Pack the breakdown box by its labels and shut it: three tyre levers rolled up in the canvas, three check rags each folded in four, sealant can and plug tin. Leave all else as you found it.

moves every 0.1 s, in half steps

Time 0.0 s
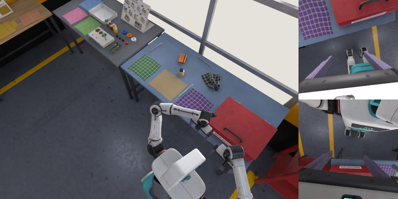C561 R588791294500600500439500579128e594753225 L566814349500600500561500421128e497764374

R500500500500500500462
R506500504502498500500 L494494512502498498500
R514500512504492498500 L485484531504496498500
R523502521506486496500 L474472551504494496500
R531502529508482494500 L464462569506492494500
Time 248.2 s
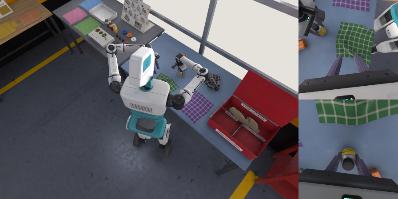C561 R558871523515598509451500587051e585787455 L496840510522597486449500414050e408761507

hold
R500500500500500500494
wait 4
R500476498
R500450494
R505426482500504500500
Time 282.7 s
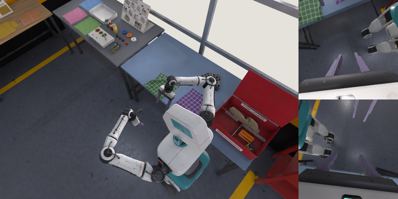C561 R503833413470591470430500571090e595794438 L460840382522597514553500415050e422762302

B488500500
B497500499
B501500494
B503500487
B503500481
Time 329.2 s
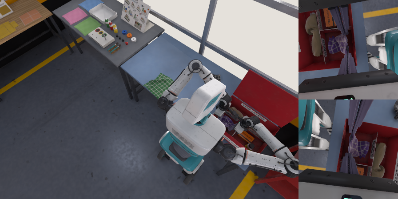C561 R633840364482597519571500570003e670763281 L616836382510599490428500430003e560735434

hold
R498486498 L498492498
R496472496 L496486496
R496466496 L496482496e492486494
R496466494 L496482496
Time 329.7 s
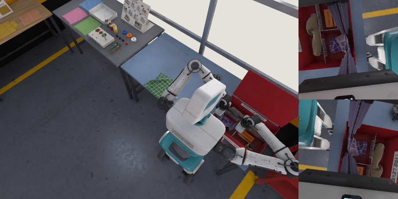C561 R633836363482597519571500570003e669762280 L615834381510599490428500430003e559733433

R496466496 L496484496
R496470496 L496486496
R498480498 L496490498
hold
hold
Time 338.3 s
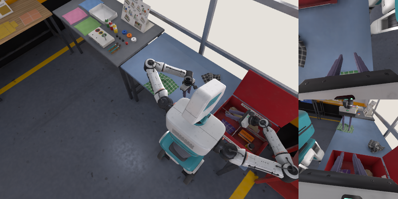C561 R629825390443558558572500570036e669774276 L559847446504600497427500432046e483763461

R455494524519500517500 L419528545504502504500
R451494526519500517500 L419528545
R451496526517500517500 L419528545
R451496526517500517500 L419530545502500504500
R453496526519500517500 L421534543504502504500
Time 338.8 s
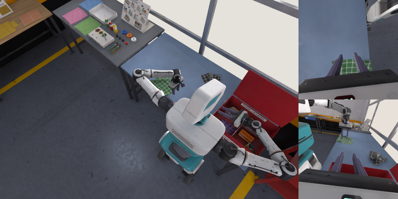C561 R615823397434535567571500570036e670781280 L535855460501600499426500432046e461775449

R459496523517500515500 L433542536
R463496519514500514500 L447548528502502502500
R468496515510500512500 L461544521
R478498513508502510500 L472534515
R488498506 L486518506
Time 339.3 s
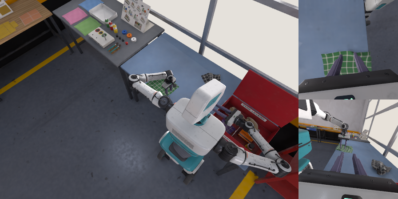C561 R606822402431518570572500570036e670791284 L521867467500600500425500434046e453780441

L496506502
L500500500500502500500
R500500500
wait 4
R498500500
hold
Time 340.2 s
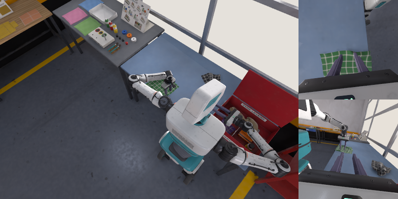C561 R605822403432518571572500569036e670792285 L521867467500600500425500434046e453780441

hold
hold
L500516500500502500500
L500532500500504500500
L500538500500506500500
L500534500500508500500
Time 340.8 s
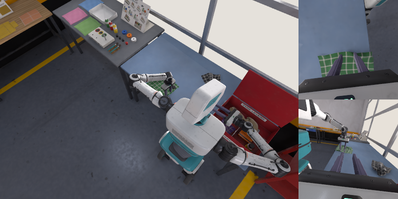C561 R605822403432518571572500569036e670792285 L521873467500600500423500436046e454779443

L498520500
L500506500
hold
hold
L498506500500500500493
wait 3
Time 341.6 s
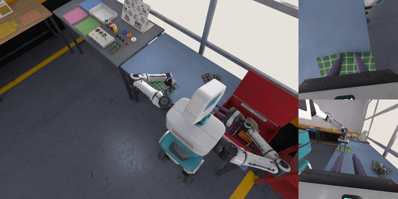C561 R605822402432517571572500569036e670792285 L521875467500600500421500438039e455779444

hold
hold
hold
hold
L498506500500500500491
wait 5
L498506500500498500490
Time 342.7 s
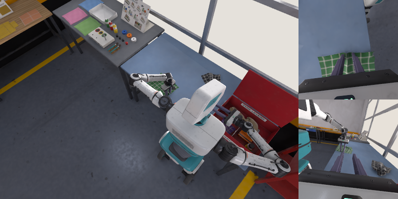C561 R605822402432517571572500570036e670792285 L521875467500600500421500438030e455779444

L498506500500498500490
L498506500500500500490
L500506498500500500490
L500506498500500500490
L498506500500500500495
L498506500500500500495
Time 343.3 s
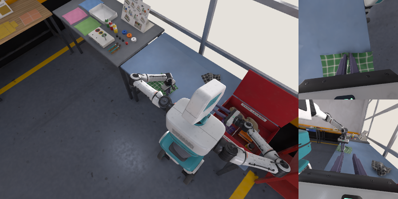C561 R605822402432517571572500569036e670792285 L521875467500600500421500438011e455779444

L500506498500500500495
hold
hold
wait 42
L498492500498498500500
L500474500
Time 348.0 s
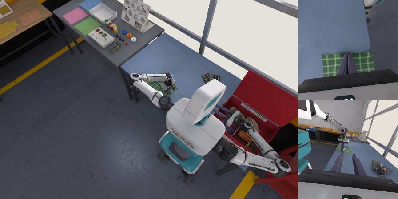C561 R605822403432518571572500569036e670792285 L521874467500600500422500438003e455779443

L504452500500498500500e492496492
L506440500e488496490
L504436500500498500500e492498492
R500502500 L504436502500498500500
L508438500500498500500
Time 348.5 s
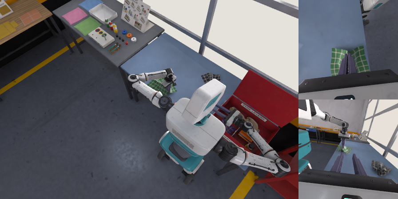C561 R605822403432518571572500570036e670792285 L522858467500600500423501437003e452779441

L510438498500498500500
L512438498
L516438495498498502500
L520438493498498502500
L522440491500498500500
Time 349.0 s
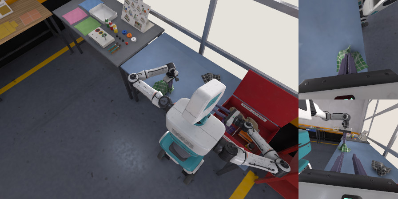C561 R605822403432518571572500570036e670792285 L526841466500600500424500435003e454777443

L524442489500498500500
L526444487
L528444487498498500500
L528444487
L530444487500498500500
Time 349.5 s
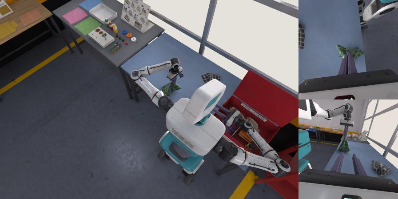C561 R605822403432518571572500569036e670792285 L533825463500600500425500434003e460773449

L532446485500498500500
L533450481
L537454479500498500500e539466523
L541460475e541460521
L545464470498498500500
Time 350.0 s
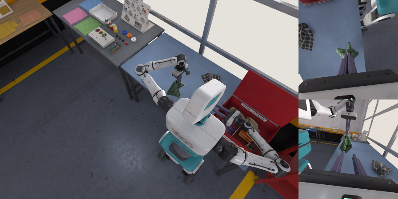C561 R605822403432518571572500569036e670792285 L543811457500600501426500433003e470765455

L547472466
L549480464
L551486462500498498500
L551490462
L551490460
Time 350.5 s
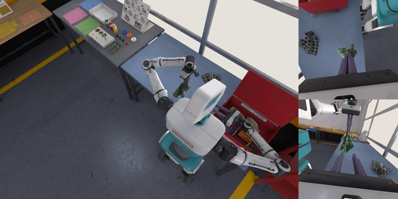C561 R605822403432518571572500569036e670792285 L556806447500600500427500432003e484757460

L553490460
L551492462500498500500
L551492462e556468502
L551490460
L551490460
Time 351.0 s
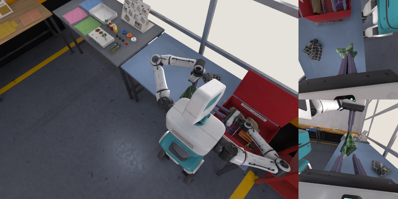C561 R605823403432518571572500569036e670792285 L569804437500600501428500431003e501748462

L547490464
L541492469498498498500
L533494475
L523496481
L514498490500500500500
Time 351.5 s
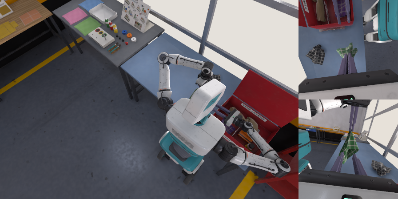C561 R605822403432518571572500569036e670792285 L580801429500600500428500430003e513744461

hold
hold
hold
hold
hold
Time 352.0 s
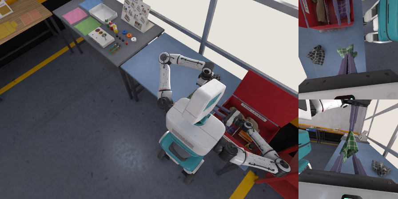C561 R605822403432518571572500570036e670792285 L581801428500600500428500430003e514744461

hold
hold
hold
hold
hold
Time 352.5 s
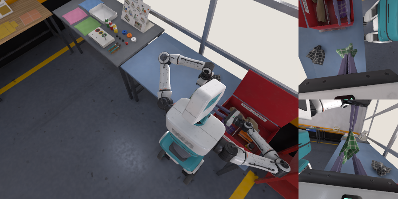C561 R605823403432518571572500569036e670792285 L581801428500600500428500430003e514744461

hold
hold
hold
hold
hold
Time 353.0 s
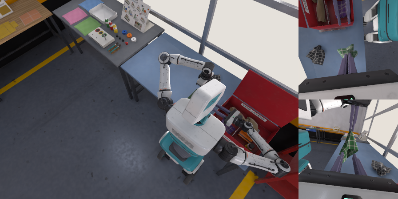C561 R605823403432518571572500569036e670792285 L581801428500600500428500430003e514744461

hold
hold
hold
hold
hold
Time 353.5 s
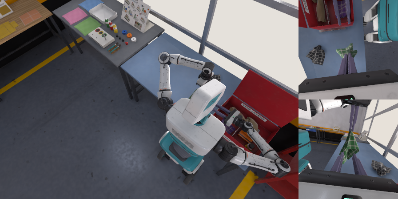C561 R605822403432518571572500569036e670792285 L581801428500600500428500430003e514744461

hold
hold
hold
hold
hold
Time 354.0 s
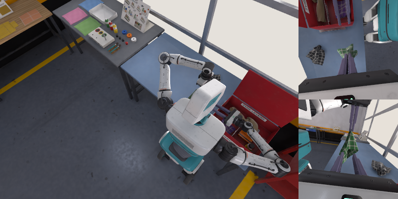C561 R605823403432518571572500569036e670792285 L581801428500600500428500430003e514744461

hold
hold
hold
hold
hold
